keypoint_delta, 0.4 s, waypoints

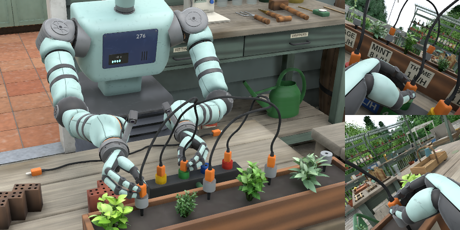R -64 544 819, 75 28 -60, -61 -6 -79, 9, tips 17 29 104, 21 50 106, 6 50 107. L 36 617 1036, -41 31 -86, -89 8 45, 9, tips 17 -30 103, 20 -52 106, 6 -50 106. Camera 684, 0 42 91, 100 -1 0

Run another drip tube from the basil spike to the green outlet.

R501508497504503506499505498t500498500i500502500m500501500 L499506497494504504501504500t500501500i500498500m500499500
